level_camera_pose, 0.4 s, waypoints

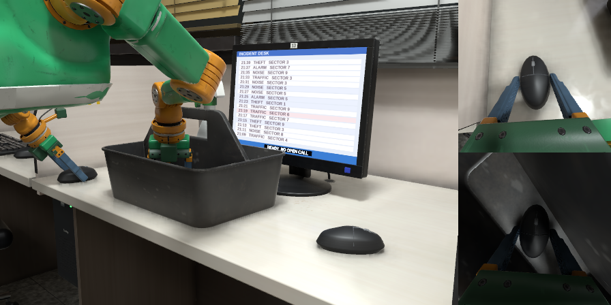R -126 278 981, -2 98 20, 100 1 7, 60. L -407 284 1222, 47 78 42, 68 0 -74, 60. Camera 299, 0 18 98, 100 1 0
R468570495498598520600501507060 L398571555547578542568500426060

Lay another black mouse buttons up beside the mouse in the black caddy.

R468569495498598520600501507075 L399565555546578543569499428054
